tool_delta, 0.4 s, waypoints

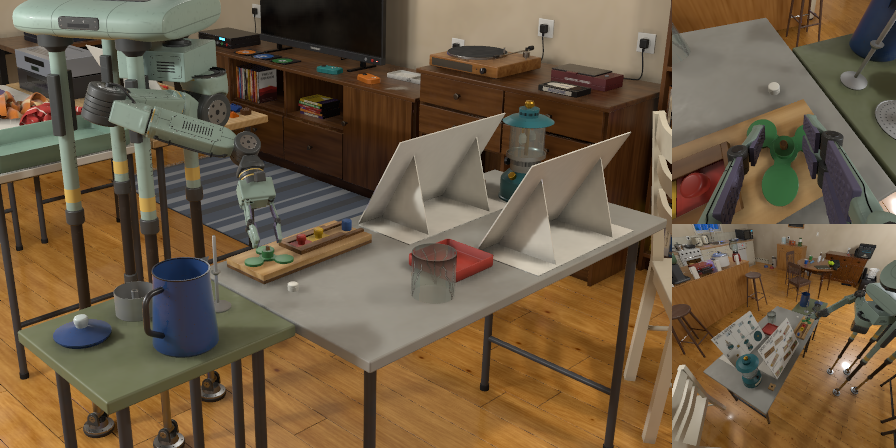R -170 838 2040, 25 67 -70, -94 0 -33, 44. Base. Camera 920, 0 37 93, 100 0 0

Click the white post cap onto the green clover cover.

R567479568488496512501 B500500500
